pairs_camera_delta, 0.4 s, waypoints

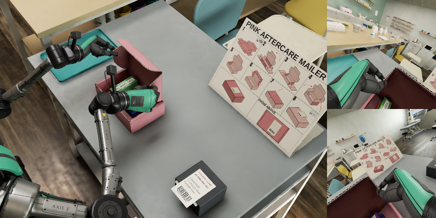R -39 -71 1215, 22 -32 92, 97 18 -17, 0, tips 17 41 124, 16 54 126, 7 44 66, -10 40 59, -21 40 53. L -180 -207 1325, 86 28 43, 5 79 -61, 0, tips 17 -40 124, 16 -53 126, 6 -44 65, -10 -41 58, -21 -39 53. Base. Camera 1895, 0 -63 -78

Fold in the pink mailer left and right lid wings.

R: position x=-46 y=+36 z=+26 rotation rx=+0.5 ry=+2.7 rz=+2.9 thumb thumb_x=+2 thumb_y=+31 thumb_z=-16 index index_x=+8 index_y=-35 index_z=-20 middle middle_x=+0 middle_y=+1 middle_z=-3 ring ring_x=+0 ring_y=+1 ring_z=-2 little little_x=+0 little_y=+1 little_z=-2 | L: position x=-21 y=+60 z=+10 rotation rx=+0.2 ry=-1.9 rz=-3.5 thumb thumb_x=+2 thumb_y=-31 thumb_z=-16 index index_x=+7 index_y=+34 index_z=-19 middle middle_x=+0 middle_y=-1 middle_z=-3 ring ring_x=-1 ring_y=-1 ring_z=-2 little little_x=+0 little_y=-1 little_z=-2 | base forward=+0 left=+0 turn_left=+0.0
